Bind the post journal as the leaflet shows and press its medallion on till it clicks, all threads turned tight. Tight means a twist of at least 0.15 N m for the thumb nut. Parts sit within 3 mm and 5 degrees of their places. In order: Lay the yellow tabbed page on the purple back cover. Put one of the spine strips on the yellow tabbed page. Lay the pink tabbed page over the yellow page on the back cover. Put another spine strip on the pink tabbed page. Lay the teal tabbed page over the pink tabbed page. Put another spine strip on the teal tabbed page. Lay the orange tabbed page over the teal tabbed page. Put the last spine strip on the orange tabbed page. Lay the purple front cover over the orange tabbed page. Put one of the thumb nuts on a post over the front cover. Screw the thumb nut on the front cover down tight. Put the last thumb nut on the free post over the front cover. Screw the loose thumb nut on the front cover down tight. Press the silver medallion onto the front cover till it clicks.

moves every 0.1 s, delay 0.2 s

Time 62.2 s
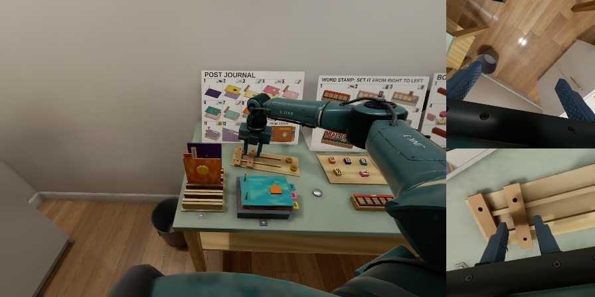C542 R530631382500600500597500476038e577553328 L399534265501600500408500462110e388493192 E478542

hold
hold
R500500500500500500462
hold
hold
hold
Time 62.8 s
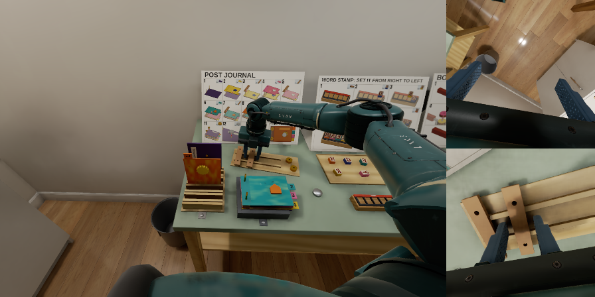C542 R530631383500600500597500476026e577553328 L399535265501600500408500462110e388493192 E478542

hold
hold
hold
R500483495
R501467487500498500500
R504459474500496500500
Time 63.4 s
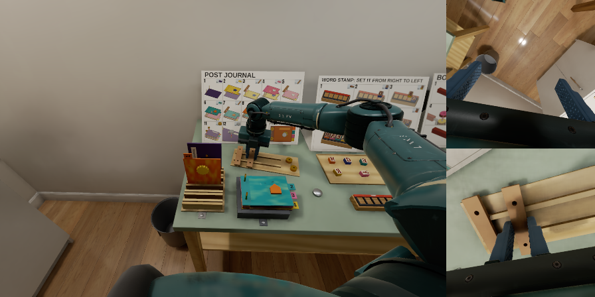C542 R530630382500600500597500476021e578552328 L399535265501600500408500462110e388493192 E478542

R505465461500495500500
R506472452500494500500
R507478447499493500500
R507484445499493499500
R507488445499492499500
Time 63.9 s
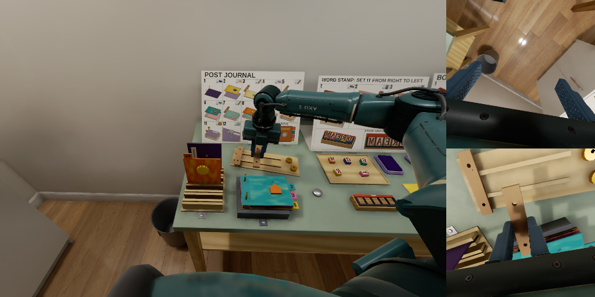C542 R533612359499600501599501487021e595545321 L399535265501600500408500462110e388493192 E478542

R507491446499492500500
R506492450499493500500
R504496466
R502499484
R500500496499499500500
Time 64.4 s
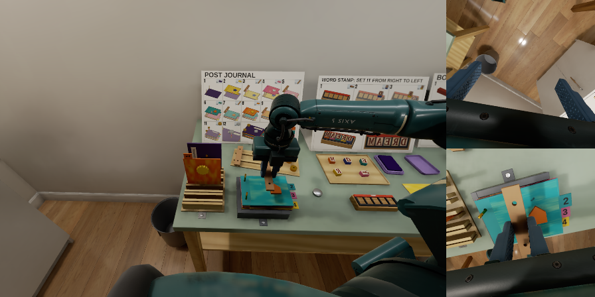C542 R536607337500600501600500497021e606543312 L399534265501600500408500462110e388493192 E478542

hold
hold
R479502501e483499515
R459504502
R457507501
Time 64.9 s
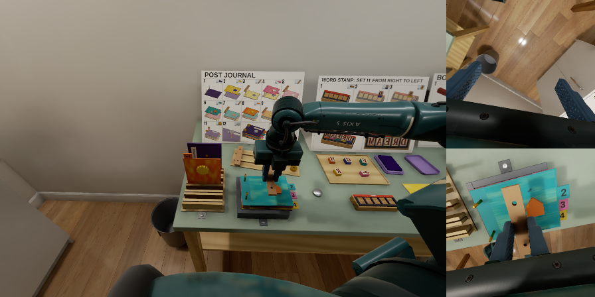C542 R530608336500600500600500498021e604543314 L399534265500600500408500462110e388493192 E478542

R469510500501500500500
R484507500
R495503500
hold
hold
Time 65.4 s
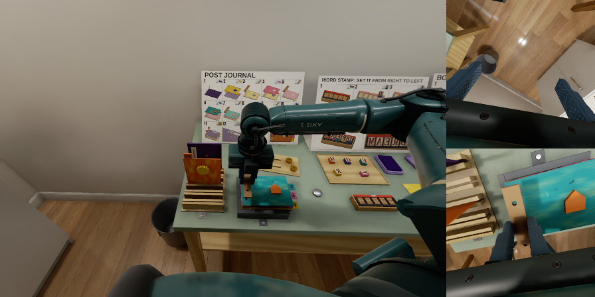C542 R519611336500600501600500498021e593545322 L399535265501600500408500462110e388493192 E478542

hold
R500501501
R500502501
R500503500
R500505500
R500506500
R500505500
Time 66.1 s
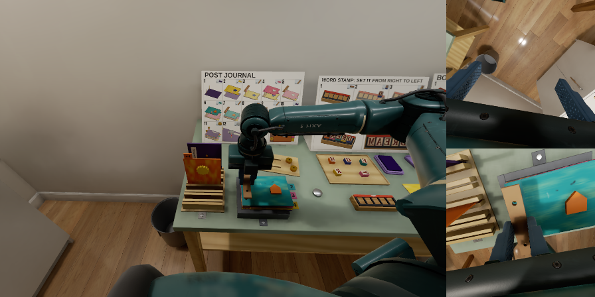C542 R520613336500600501600500498021e593546322 L399535265501600500408500462110e388493192 E478542

hold
hold
hold
R500506500
R500513500
R500517500
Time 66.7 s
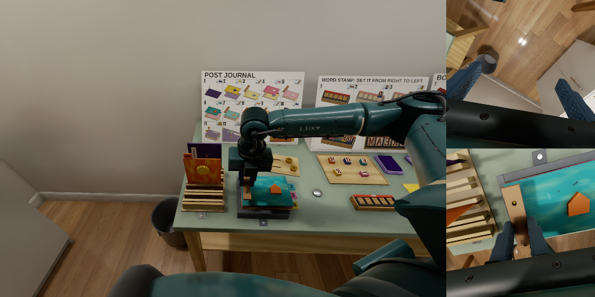C542 R519614336500600501600500498021e593546322 L399535265501600500408500462110e388493192 E478542

R500515501500500500510
R500510500500500500508
hold
hold
hold
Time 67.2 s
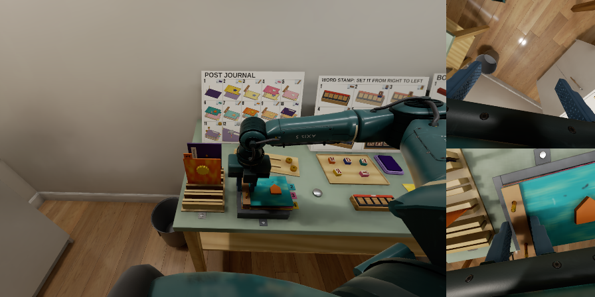C542 R519621336500600501600500498029e592549322 L399535265501600500408500462110e388493192 E478542

hold
R499480501500499500500
R497461501500496500493
R493458502500490500500e496481504
R488467502500484500500
R486472504500481500500
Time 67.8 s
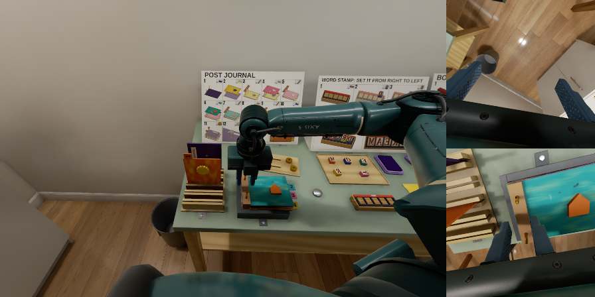C542 R517607337500600501600500508029e592544323 L399535265501600500408500462110e388493192 E478542

R486474504500481499500
R485474504500481499500
R485474504500480500500
R486475504500480500500
R486477504499481500500
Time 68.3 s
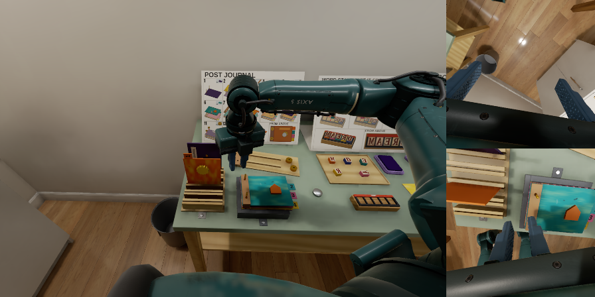C542 R510593339500600501591500542022e585538326 L399534265501600500408500462110e388493192 E478542

R485481504499481500500
R486484504500481500500
R486487504500481500500
R486488504500481500500
R485492504500481500500
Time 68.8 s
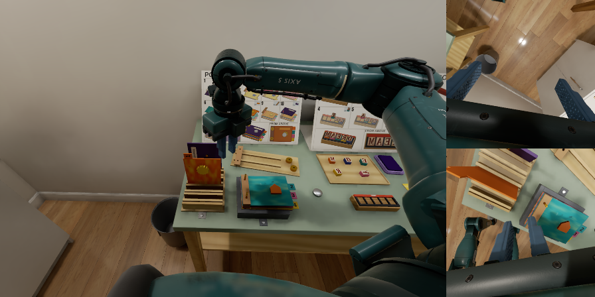C542 R503584341500600500571500570022e578535329 L399534265501600500408500462110e388493192 E478542

R485495504500480500500
R486498504500481500500
R486500504500481500500
R486503504501481500500
R486504505501481500500
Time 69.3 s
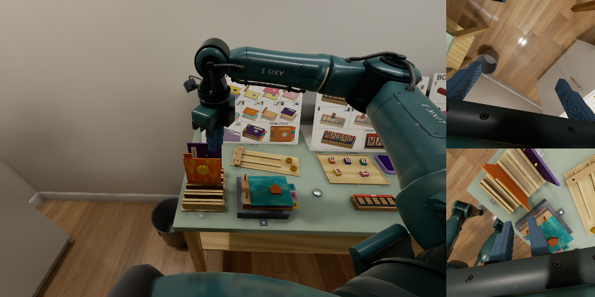C542 R495582343500600500542500591022e570534331 L399534265501600500408500462110e388493192 E478542

R486505504500481500500
R486505504500481500500
R486505504500481500500
R487504504500483500500
R491503503500489500500
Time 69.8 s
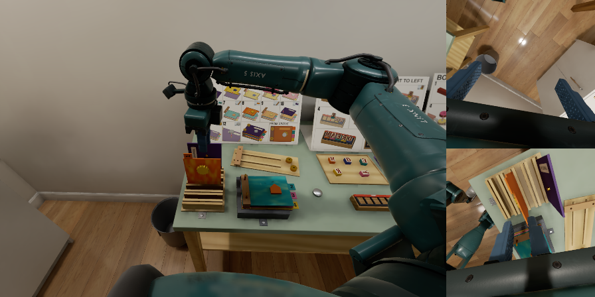C542 R488585345500600500512500599022e563535332 L399534265501600500408500462110e388493192 E478542

R496502501500495500500
Re499497500
R500500500
hold
hold
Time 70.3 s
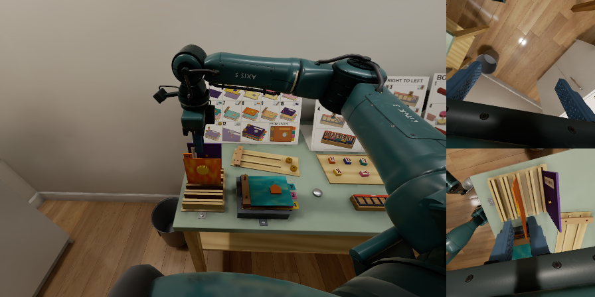C542 R486586346500600500502500600022e560535333 L399534265501600500408500462110e388493192 E478542

R500509500
R500519499
R501525499
R500523500
R500522500
R500521500
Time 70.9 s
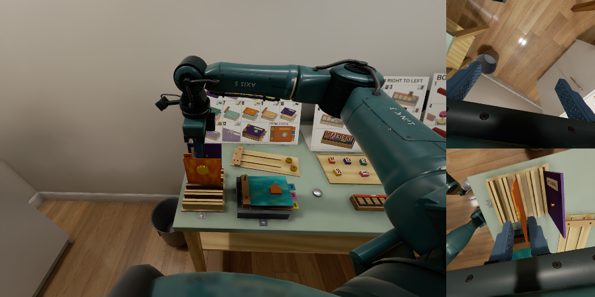C542 R486594346500600500502500600022e560539333 L399535265501600500408500462110e388493192 E478542

R500513500
hold
hold
R500500500501500500478
hold
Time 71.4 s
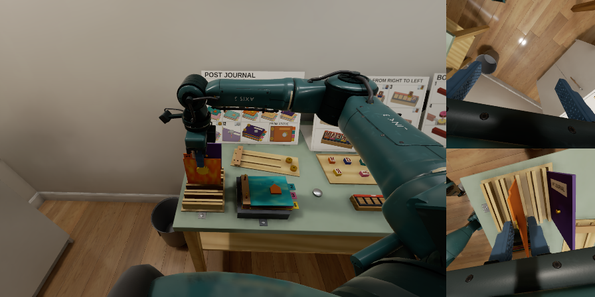C542 R486600345500600500502500600022e560542332 L399535265501600500408500462110e388493192 E478542

hold
hold
hold
hold
R500484500
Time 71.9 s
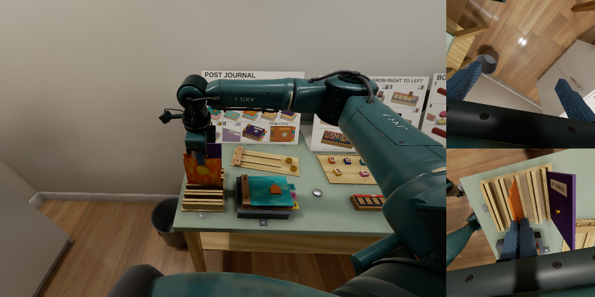C542 R486600345500600501502499600002e560542332 L399535265501600500408500462110e388493192 E478542

R500467500
R500453500
R502449499
R512451499
R526458499
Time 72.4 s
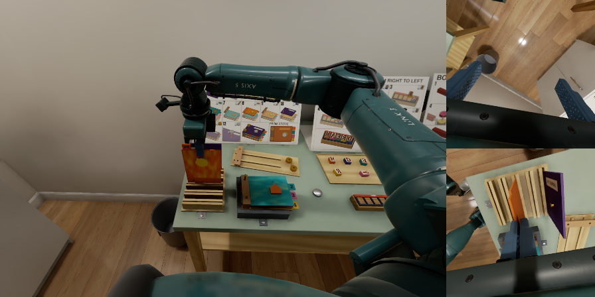C542 R486586346500600501502499600002e561534332 L399535265501600500408500462110e388493192 E478542

R541473499
R551484499
R555492499499501501500
R554494500498503502500e551501481
R542498502494507505500
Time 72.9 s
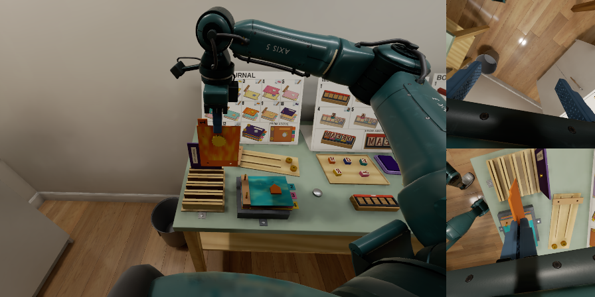C542 R507569345499600501502499600002e580530328 L399535265501600500408501462110e388493192 E478542

R529502505491510508500
R519505506489512510500
R515506507489512510500
R514506506490512511500
R513507505490512511500
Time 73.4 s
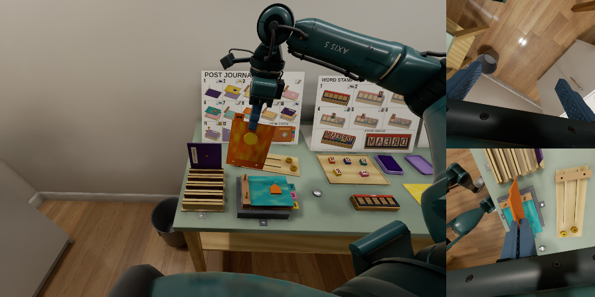C542 R522570347486598489517514598002e596533320 L399535265501600500408501462110e388493192 E478542

R513508504490513511500
R514509504489513511500
R514510503489512511500
R514510502490512511500
R513511501490512510500
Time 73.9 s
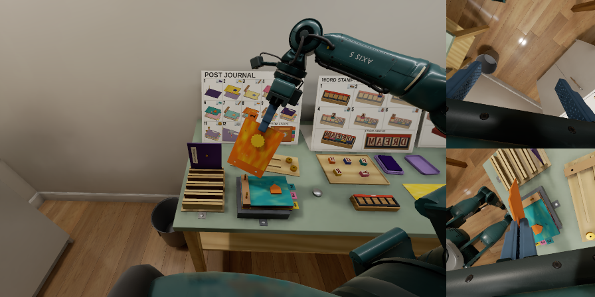C542 R529574350460589475534539586002e606538313 L399534265501600500408500462110e388493192 E478542

R513511500490512511500
R513512499490512511500
R513512498490513511500
R513513497489513511500
R512514496490512511500
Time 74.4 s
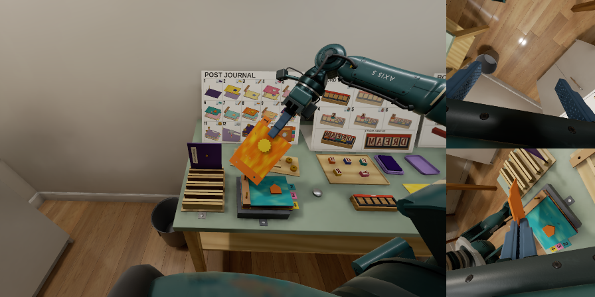C542 R536580350439574472542561568002e614541304 L399534265501600500408500462110e388493192 E478542

R512514496490512511500
R511514495490512511500
R511515494489512511500
R510515493489512511500
R509515492490513510500
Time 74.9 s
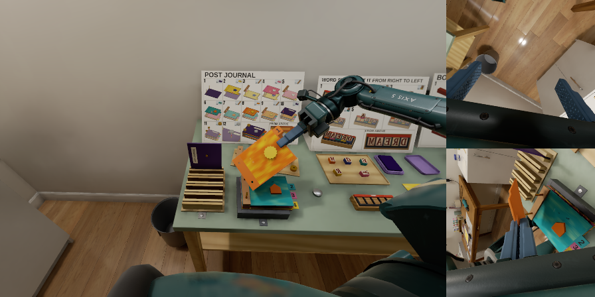C542 R542588347420554476540580545002e620542295 L399534265501600500408500462110e388493192 E478542

R508515491490513510500
R507515490490512511500
R507515489490512511500
R506515489490512511500
R505515488489512511500
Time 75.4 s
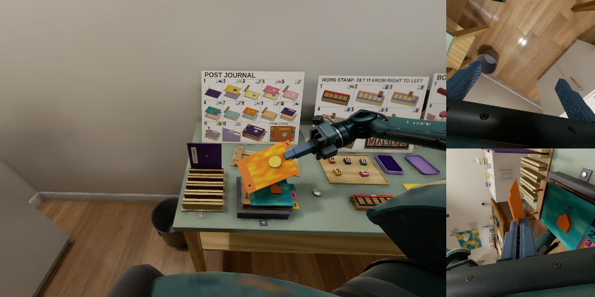C542 R547596342407534487531593520002e624541288 L399535265501600500408500462110e388493192 E478542

R505515488489512511500
R505515489490511510500
R503513493494507507500
R501510497
R500505500
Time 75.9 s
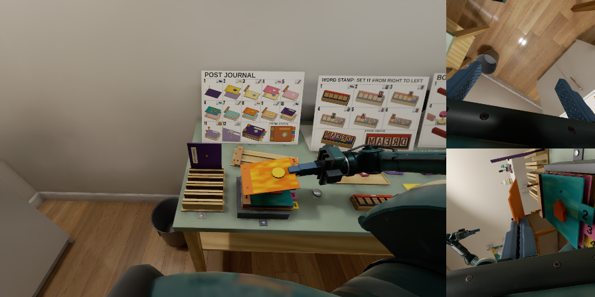C542 R549603337401517502517599499002e625541287 L399534265501600500408500462110e388493192 E478542

R500503500
hold
hold
hold
R500501500
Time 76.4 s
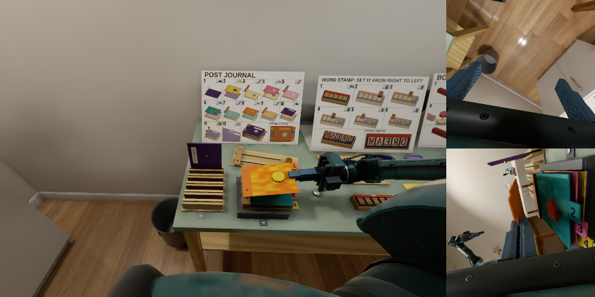C542 R549605337401516502516599499002e624542288 L399535265501600500408500462110e388493192 E478542

R500503500
R501505500500500501500
R501506500
R500506500
R500506500
R499505500
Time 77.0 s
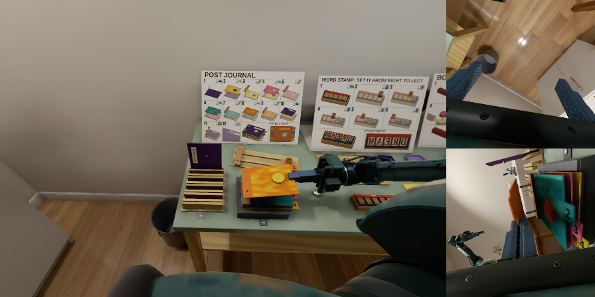C542 R550607337401515502515599499002e624543289 L399534265501600500408500462110e388493192 E478542

R499505500
R499504500
hold
hold
hold
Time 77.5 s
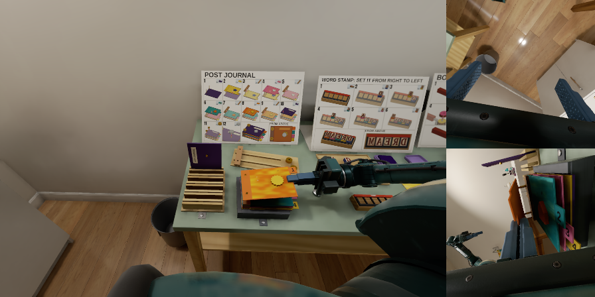C542 R549610337401515502515599499002e623545290 L399534265501600500408500462110e388493192 E478542

R500508500
R500515500500500500527
R500512500
hold
hold
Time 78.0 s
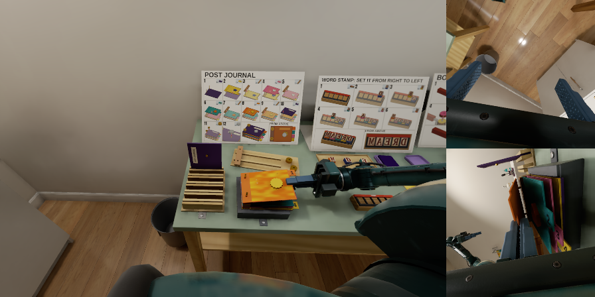C542 R549614337401515502515599499016e622547292 L399534265501600500408500462110e388493192 E478542

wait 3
R500500500
hold
hold
R512500500
R523498500500500500509
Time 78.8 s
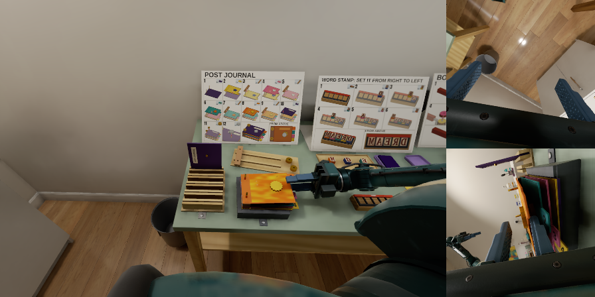C542 R550614337401515502515599499029e622547292 L399535265501600500408500462110e388493192 E478542

R524490502500500497500
R515480506500501494500
R500467511499501490500
R489457515498501487500
R484452518498502485500
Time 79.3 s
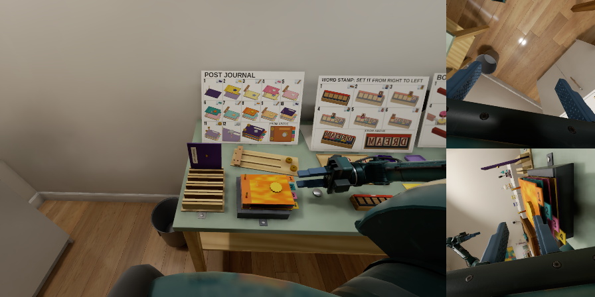C542 R557606339403523503523597498038e625540286 L399534265501600500408500462110e388493192 E478542

R483454519498502485500e506491486
R481462520498502483500
R479472523498502481500
R479487524497502481500
R480498524497502481500
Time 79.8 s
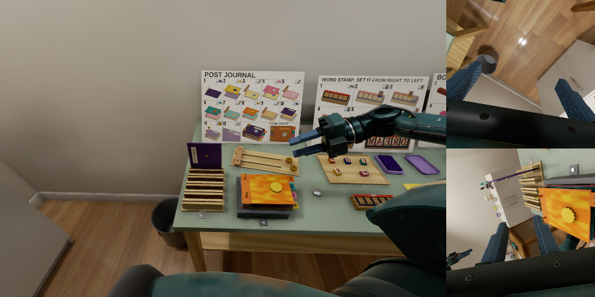C542 R546584351416554504554584494038e627536282 L399534265501600500408500462110e388493192 E478542

R480507525498503480500
R480513525498503480500
R480519525498503480500
R481524524498503480500
R480529524498503480500
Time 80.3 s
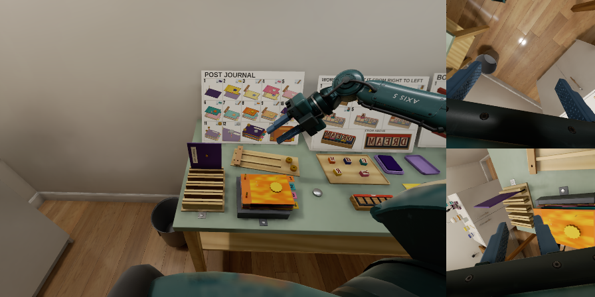C542 R536590363440580504579560489038e617544300 L399534265501600500408500462110e388493192 E478542

R480531524498503480500e463509537
R481531523498503480500e459505536
R481531523498502480500
R481532523498502480500
R482532523498502480500
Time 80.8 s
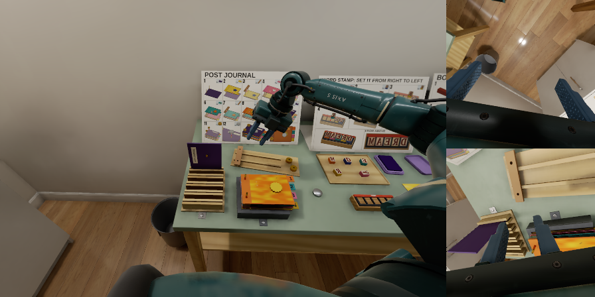C542 R525606375472596502595528484038e596549319 L399534265501600500408500462110e388493192 E478542

R482531523498502481500
R483528520498502483500
R489518513499501488500
R496508506
hold
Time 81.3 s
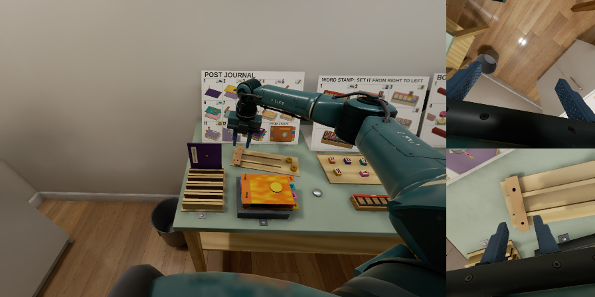C542 R518618385500600500598500480038e569552330 L399535265501600500408500462110e389493192 E478542

hold
R500501499500500500500
hold
R500503500
R500516500
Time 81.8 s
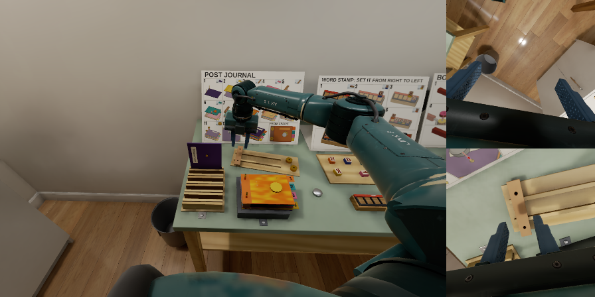C542 R518619385500600500598500480038e568552330 L399534265501600500408500462110e388493192 E478542

R500529500
R500532500
R500525500
R500514500
hold
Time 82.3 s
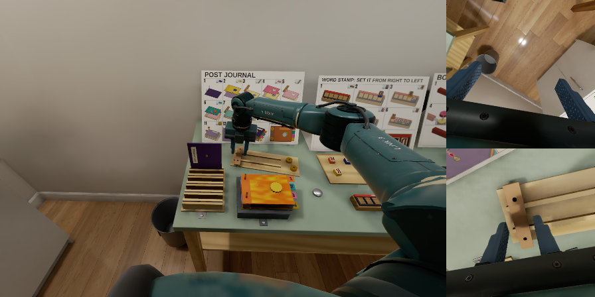C542 R518630385500600500598500480038e565557330 L399534265501600500408500462110e388493192 E478542

hold
hold
R500500500500500500462
hold
hold
hold
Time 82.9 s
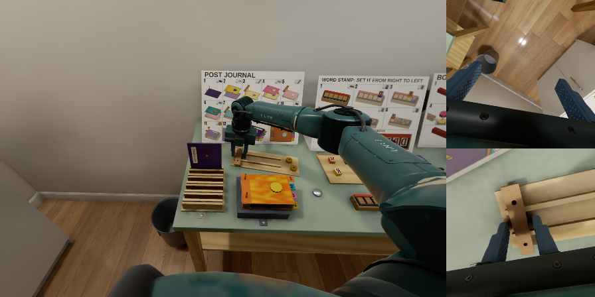C542 R518632385500600500598500481026e565558329 L399534265501600500408500462110e388493192 E478542

hold
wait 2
R501483497
R503466492500499500500
R507456482500498500500
R510458472500497500500
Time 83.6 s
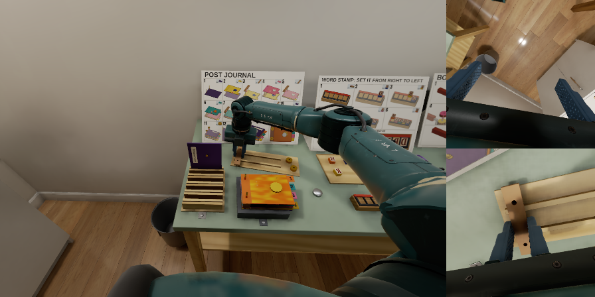C542 R518625384500600500598500481021e569555329 L399534265501600500408500462110e388493192 E478542

R513463465500496500500
R515469459499496500500
R517478453499496499500
R518488450499495499500
R519497448499494500500
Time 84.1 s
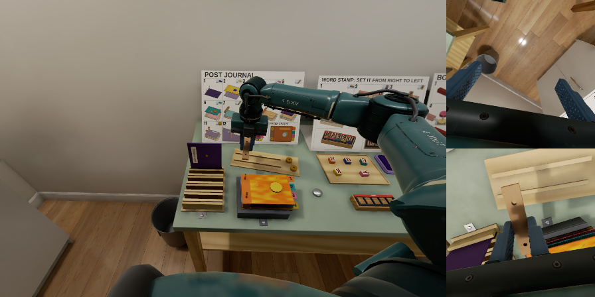C542 R525607365500600501599500487021e588547324 L399534265501600500408500462110e388493192 E478542

R519502448499494500500
R518504449499495500500
R516504453499495500500e525494480
R511503470
R505502487
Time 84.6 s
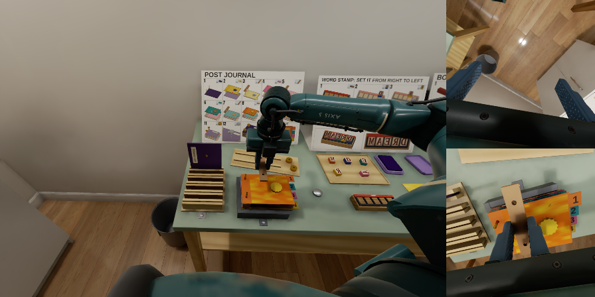C542 R534607339500600501600500497021e605546313 L399534265501600500408500462110e388493192 E478542

R501502496
hold
hold
hold
R479502501
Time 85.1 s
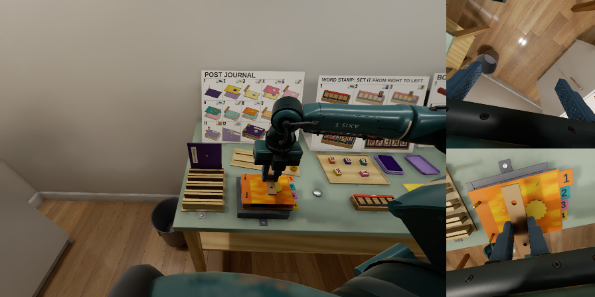C542 R536607336500600500600500498021e607545312 L399534265501600500408500462110e388493192 E478542

R459504501501500500500
R457507500
R470509500501501500500
R485507500
hold
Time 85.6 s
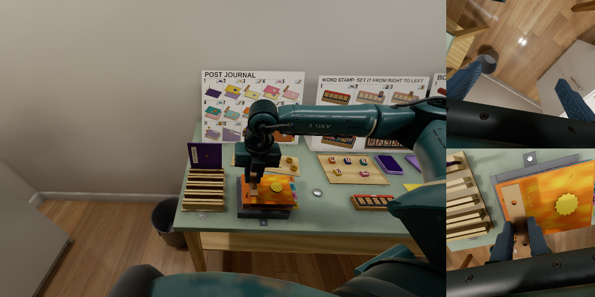C542 R521610336501600501600499498021e595549320 L399534265501600500408500462110e389493192 E478542

R499501501
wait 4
R501501500
R501503500
R500505500
R500506500
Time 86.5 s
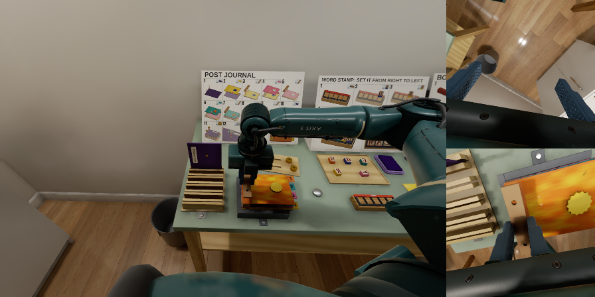C542 R520612336500600501600500497021e593549321 L399534265501600500408500462110e388493192 E478542

R500505500
hold
hold
hold
R500509500
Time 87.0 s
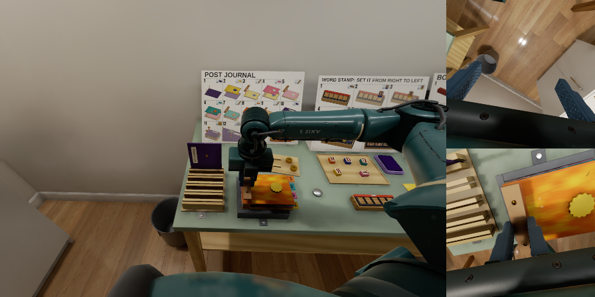C542 R520613336500600501600500497021e593550321 L399534265501600500408500462110e388493192 E478542

R500516500500500500510
R500513500500500500508
hold
hold
R500500500
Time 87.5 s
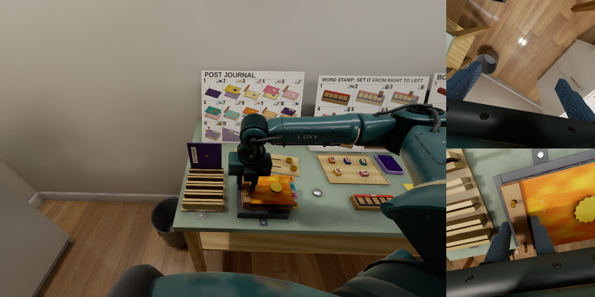C542 R520618336500600501600500497029e593552321 L399534265501600500408500462110e388493192 E478542

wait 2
R499485501500498500500
R497471502500495500493
R492469506500489500500
R488477509500484500500
R485482511500481499500
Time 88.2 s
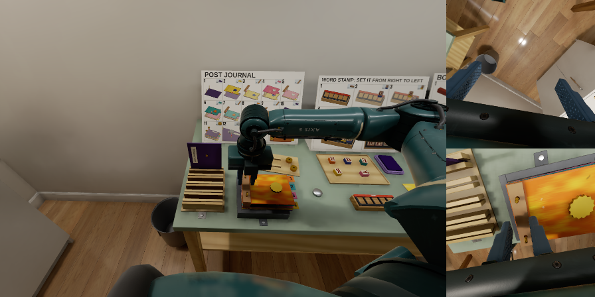C542 R517608338500600501600500508022e592549322 L399534265501600500408500462110e388493192 E478542

R486484511500481499500
R486483511500481500500
R486484512500481500500e485489508
R485484512500481500500e483490508
R486485512500481500500
